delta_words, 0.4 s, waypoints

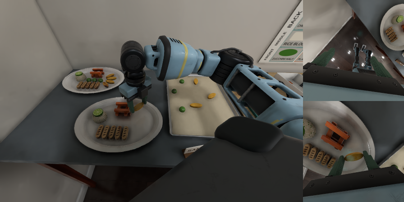R -55 355 326, -1 100 1, 70 0 72, 57. L -352 111 1, 1 100 0, 85 0 53, 110. Base. Head -32 45. Camera 422, 0 71 70, 100 0 0

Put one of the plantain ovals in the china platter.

R right 3 down 39 tipaway 0 close 2 L right 0 E501500
